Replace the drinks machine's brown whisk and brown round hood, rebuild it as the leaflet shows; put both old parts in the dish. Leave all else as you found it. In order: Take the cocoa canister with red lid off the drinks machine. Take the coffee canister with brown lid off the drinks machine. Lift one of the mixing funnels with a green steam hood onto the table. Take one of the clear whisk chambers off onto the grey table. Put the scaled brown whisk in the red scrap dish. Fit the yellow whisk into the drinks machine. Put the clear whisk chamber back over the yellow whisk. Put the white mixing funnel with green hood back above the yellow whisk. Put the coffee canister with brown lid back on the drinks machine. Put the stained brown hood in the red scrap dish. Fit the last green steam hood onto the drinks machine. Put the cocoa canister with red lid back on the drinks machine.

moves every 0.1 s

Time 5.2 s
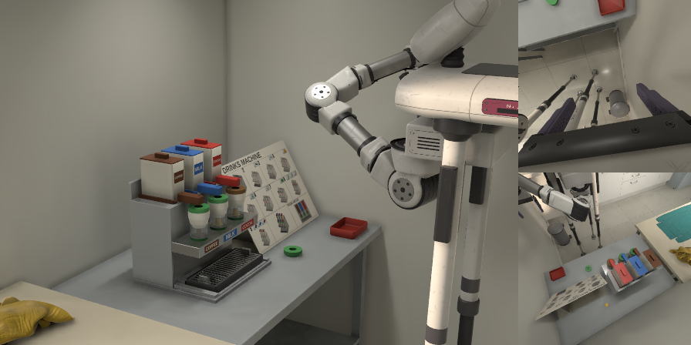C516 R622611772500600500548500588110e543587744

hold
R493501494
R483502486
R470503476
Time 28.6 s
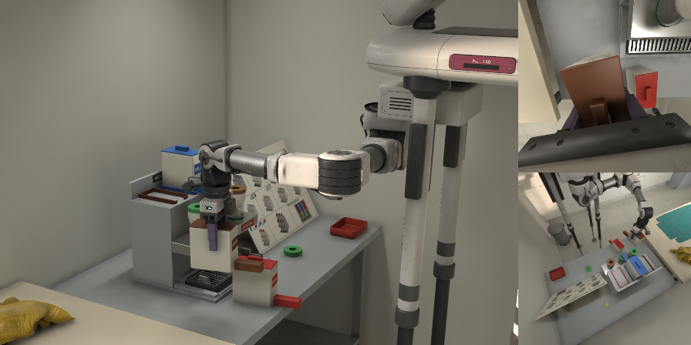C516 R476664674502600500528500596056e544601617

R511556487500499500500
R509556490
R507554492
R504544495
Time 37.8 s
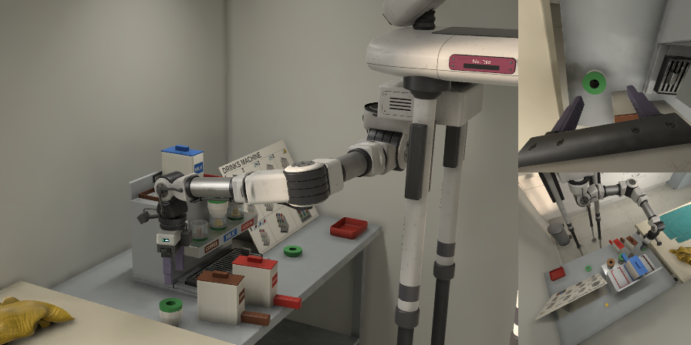C516 R449680669499600499520501598078e527608627

R511458532501513499500
R511461537501514499500
R511466541500513500500
R512470544500512500500
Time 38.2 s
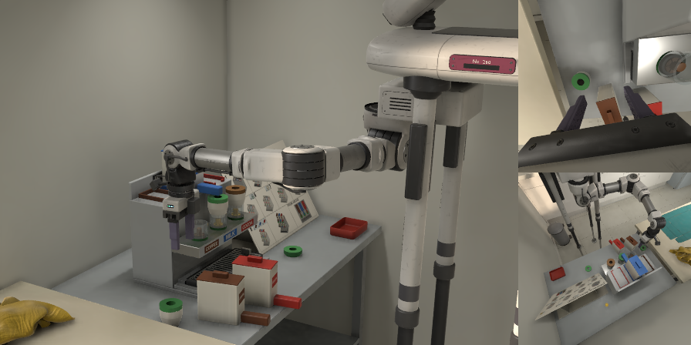C516 R452665681500600500536500593067e524600629

R513477547500510500500
R512483550500508500500
R512493551500505500500
R510501548
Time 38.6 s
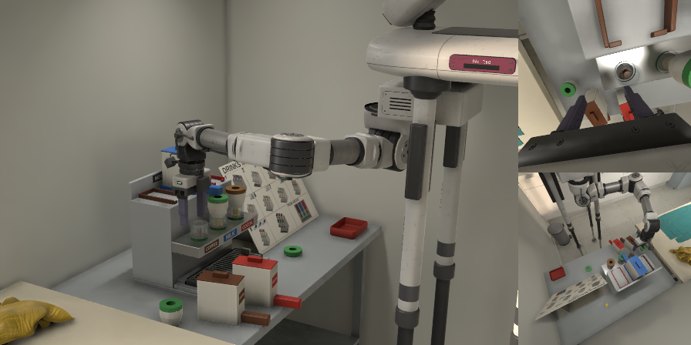C516 R458657703499600499548501588067e518595636

R507509536
R504512523
R502509510
hold
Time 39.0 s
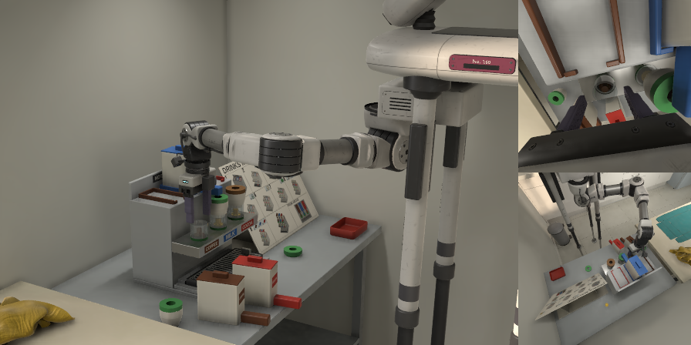C516 R460660713500600499548501588067e513597642

hold
R500500500
hold
R500505500
R500514500501500499500
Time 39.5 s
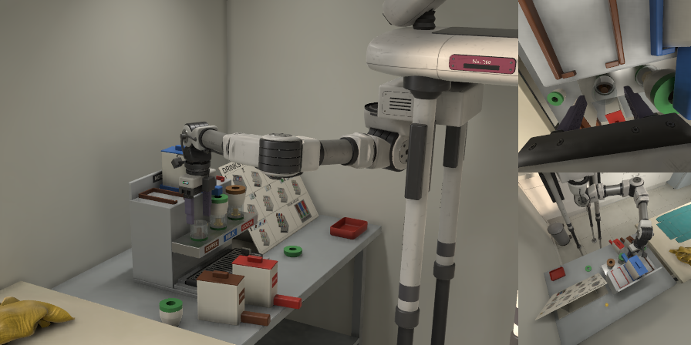C516 R460662713500600500548501588067e513597642

R500521500
R500522500
R500517500500500500470e499512500
R500509500
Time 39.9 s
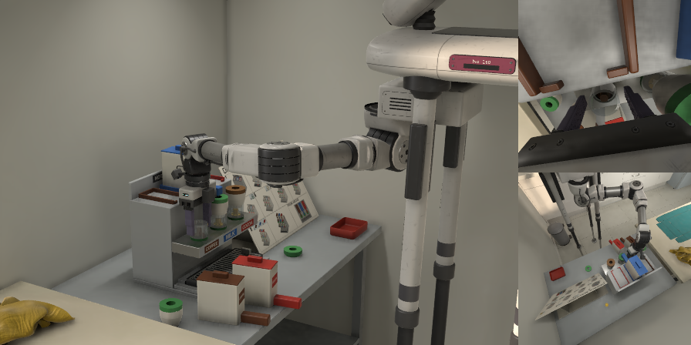C516 R460669713501600500548499588067e512602641

R500503500
hold
hold
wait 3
R500495500
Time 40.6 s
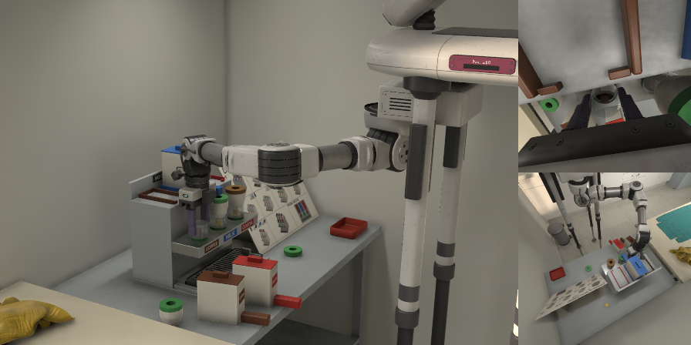C516 R459670713500600500548500588047e512603641

R500488500
R500479500
R501475500
R500477500
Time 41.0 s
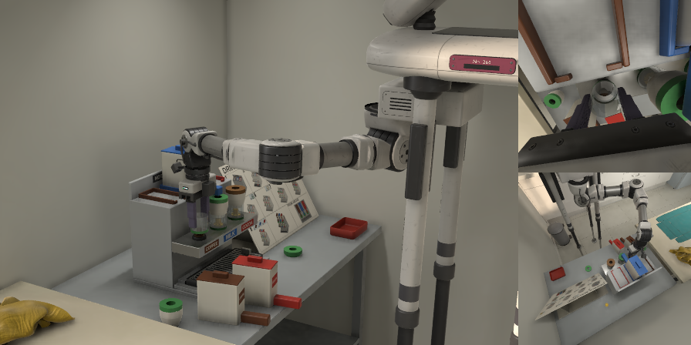C516 R460663713500600500548500588047e513599641

R500480500
R499488499
R500495500
hold
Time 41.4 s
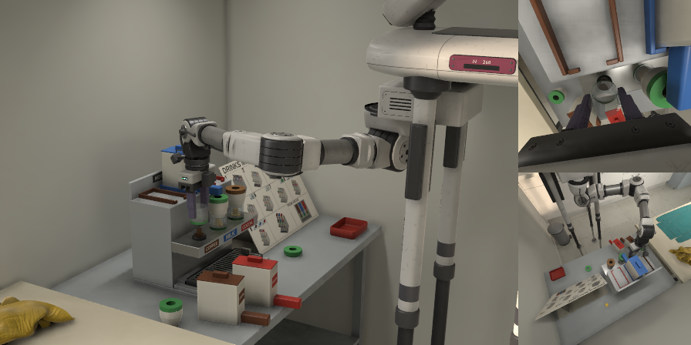C516 R460658713500600500548500588047e513597641

R500500500
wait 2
R510498496
R522497491
R537499487
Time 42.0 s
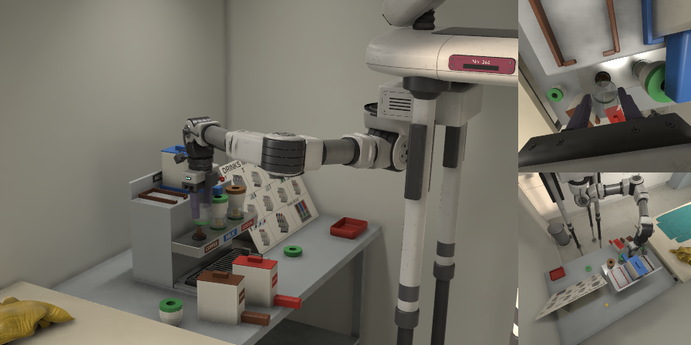C516 R463657712500600500548500588047e515596639

R547505487
R552514491500499500500
R551522497500498499500
R547530505500498499500
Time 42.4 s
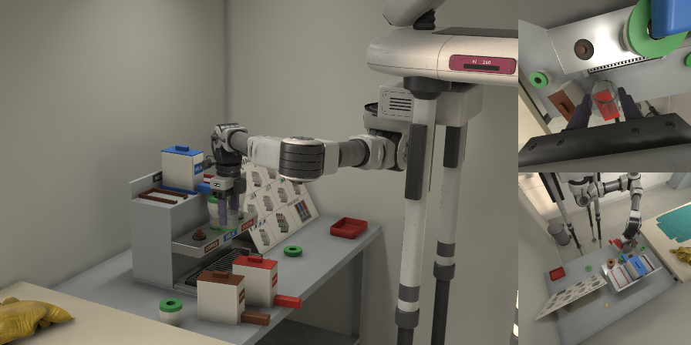C516 R483662708500600500547500588047e525597629

R542535512500498499500
R536540519500498500500
R530543523
R524546525500499500500
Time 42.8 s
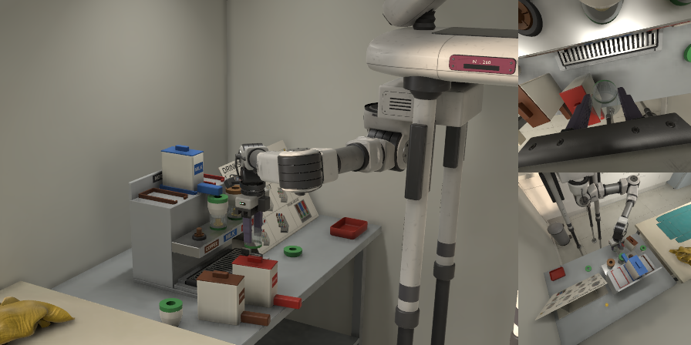C516 R496675714500600500545500589047e523604631

R519548525500499500500
R514550523e483536519
R509549519e488537516
R505541511
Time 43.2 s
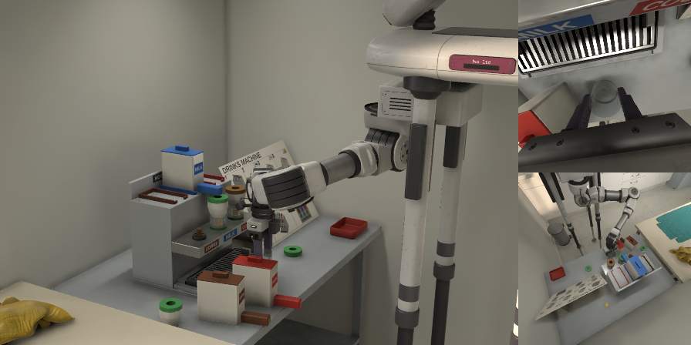C516 R503697724500600500544500590047e515617638

R502531504
R500520501
R500513500500500500521
hold
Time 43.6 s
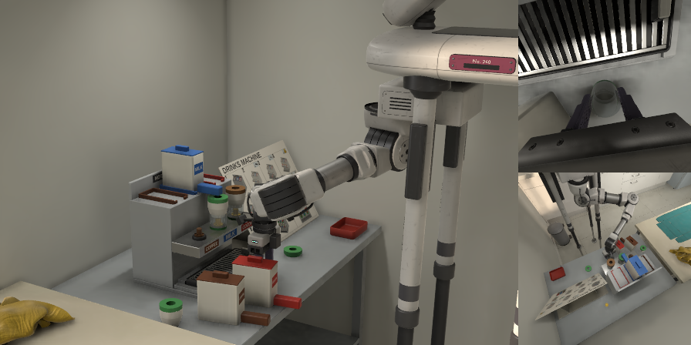C516 R504707725500600500544500590047e514622641

R500502500
hold
hold
hold
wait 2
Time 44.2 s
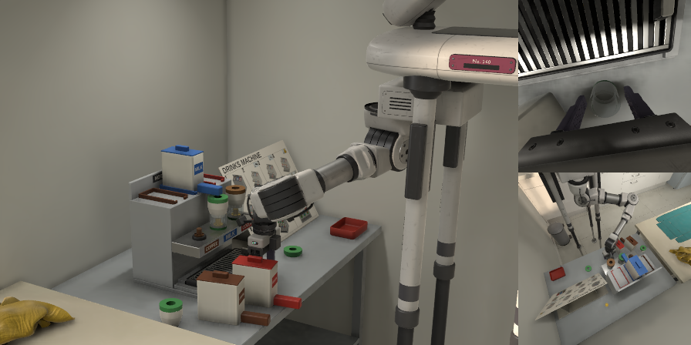C516 R503707725500600500544500590068e514622641

R500488500
R499475499
R496461495e504478490
R492453490500500500466e508475487
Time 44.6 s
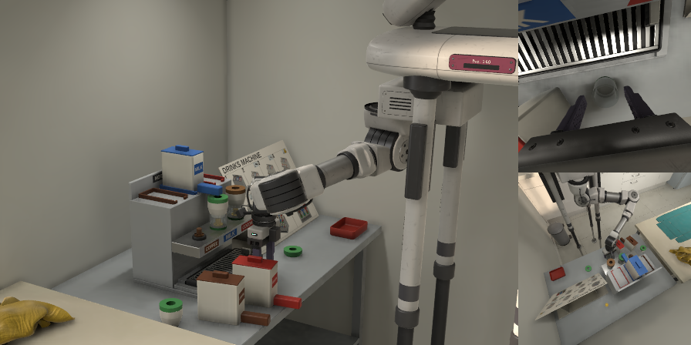C516 R503699725500600500544500590068e515617639

R486448486
R481449483500501500500
R475452482500502500500
R469455482
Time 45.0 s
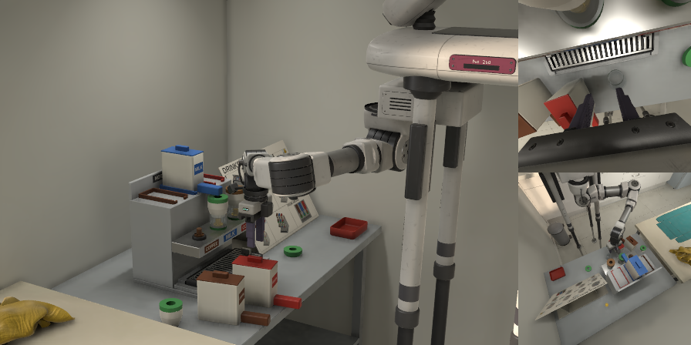C516 R496679718500600500545500589034e520605633

R463460484500502499500
R458464487500502499500e501487500
R453471491500502500500
R450478495
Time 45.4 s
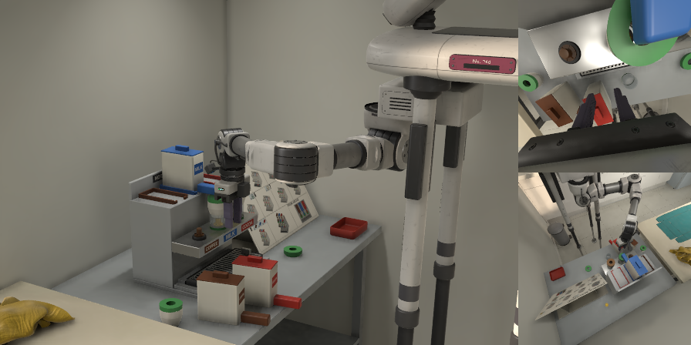C516 R481664713501600501547499588034e520598633

R448488498
R451497502
R464506503
R479511503
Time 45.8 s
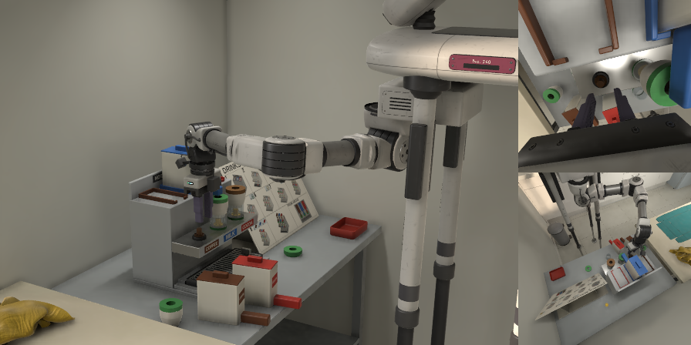C516 R462661713501600501548499588034e514598640

R491510502
hold
hold
hold
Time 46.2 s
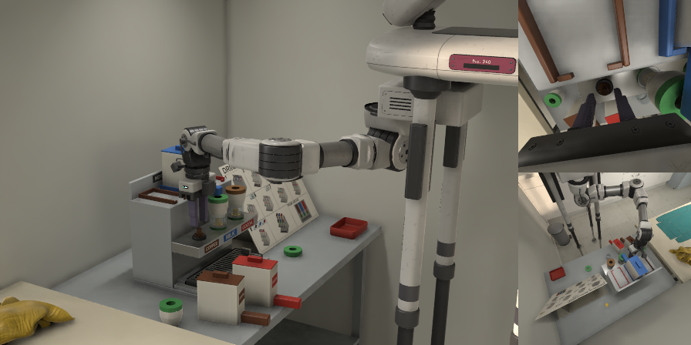C516 R459664713500600500548500588034e513600641

R500507500500501500500
R500514500
R500517500
R500515500499500500473
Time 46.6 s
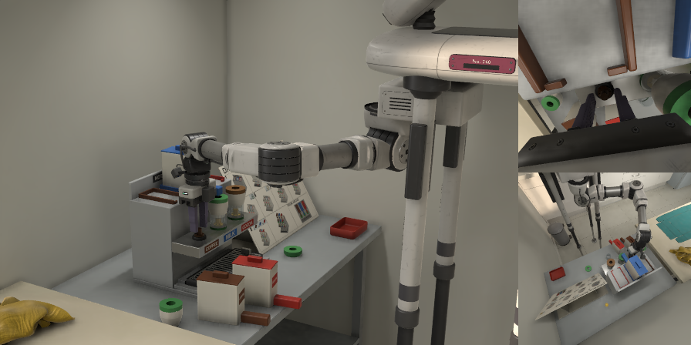C516 R459668713500600500548499587034e512602641

R500510500
hold
R500501500
hold
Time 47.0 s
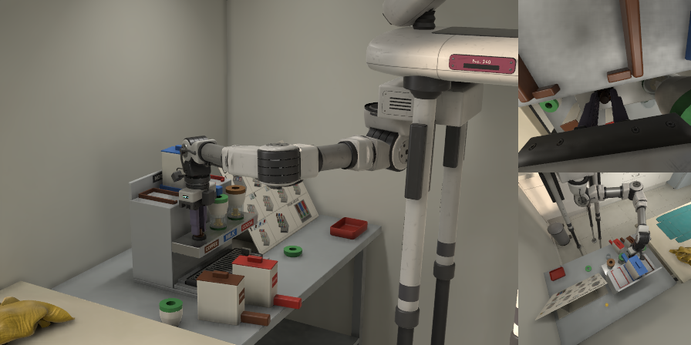C516 R459670713500600500548500587015e512603642

hold
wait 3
R500495500
R500490500
R500483500
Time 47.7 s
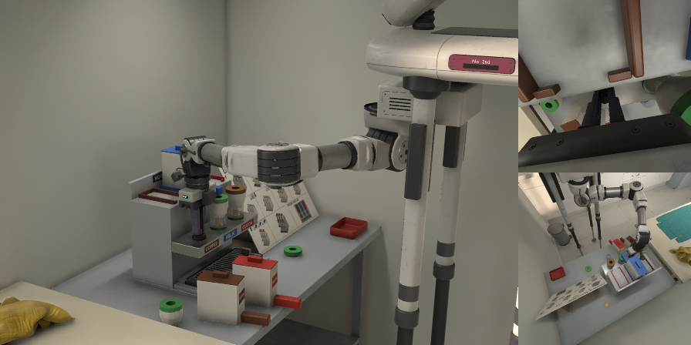C516 R459670713501600499548500587014e512602642

R500476500
R500475500
R500483500
R500490500
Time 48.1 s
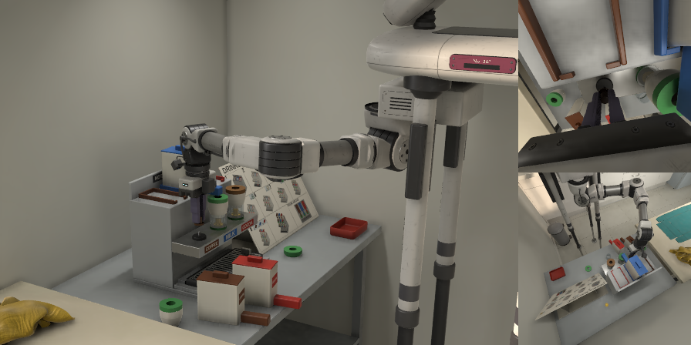C516 R460662713500600500549500587014e513598642

hold
hold
hold
hold
hold
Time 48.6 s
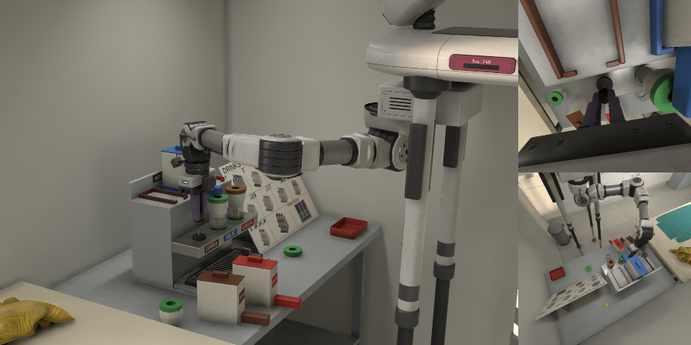C516 R459660713500600500548500587014e513598642

R512497500
R525495502
R541496505
R551500510501500500500
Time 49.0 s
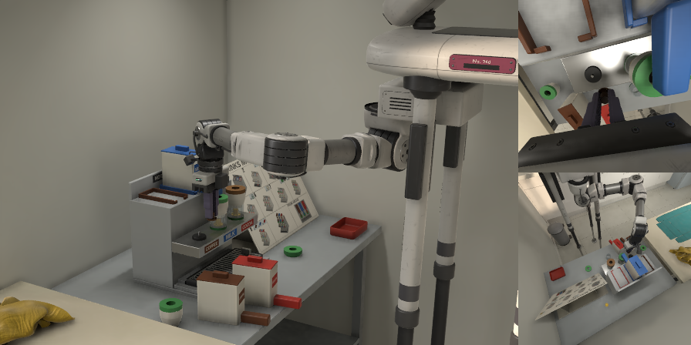C516 R468659714500600499548501587014e515596639

R556505516
R555508522
R553511527
R551512530
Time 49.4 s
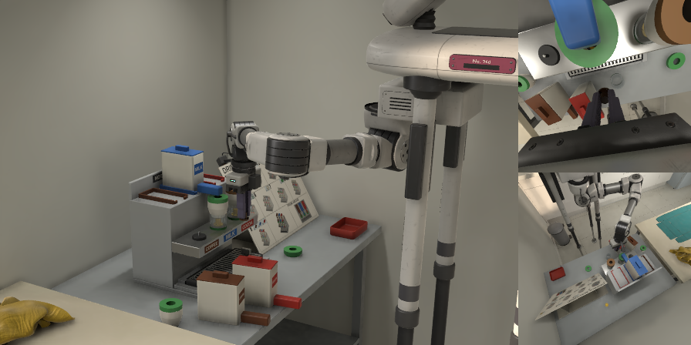C516 R492663724500600500548500588014e517596637

R550513532
R548513534
R547513536
R546512537e474509540
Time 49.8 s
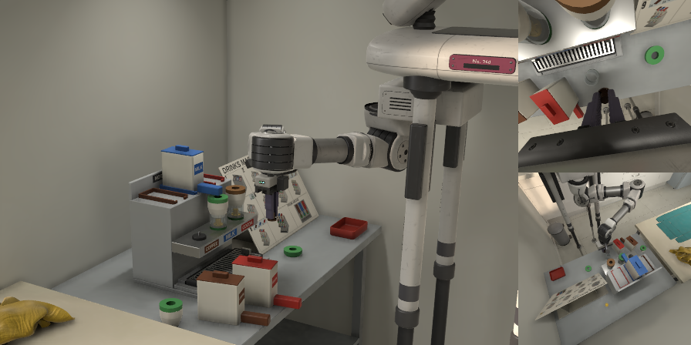C516 R511668738500600500548500588014e508597647

R545513539e472512546
R543513540
R542513541
R542514542
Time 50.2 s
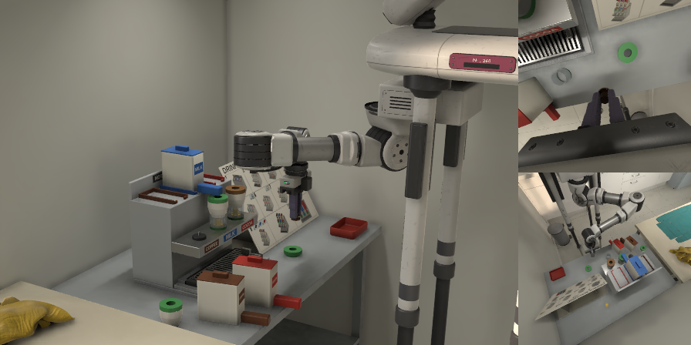C516 R528674754500600500548500588014e497601668

R541513543
R540513543
R539513543
R538513544
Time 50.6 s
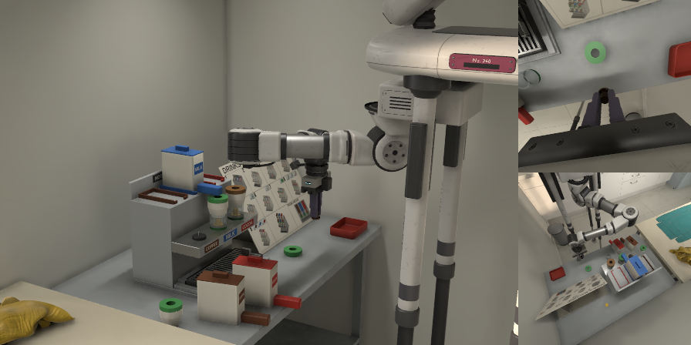C516 R543679772500600500548500588014e492606696

R538514544e506516567
R537515544e511518564
R536515545e516518562
R535515546
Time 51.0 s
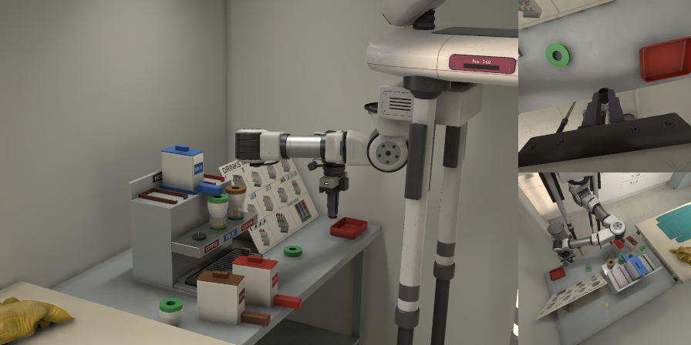C516 R556684788500600500548500588014e496613723

R535517545
R534518545
R532521544
R529523541
